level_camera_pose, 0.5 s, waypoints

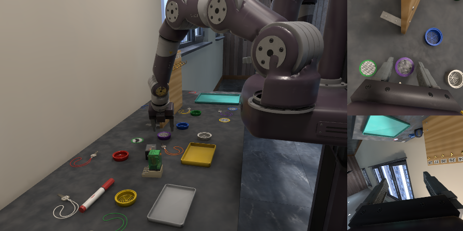R 370 151 1183, -53 17 83, -85 -4 -53, 94. L -58 383 947, 1 90 44, 100 1 -5, 62. Base. Camera 429, -1 33 94, 100 4 0
R593538546447517583415496447094 L486596487501590544600501495062 B500500500

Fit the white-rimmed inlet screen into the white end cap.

R588543549428527564444532424066 L474579471497590544600500506062
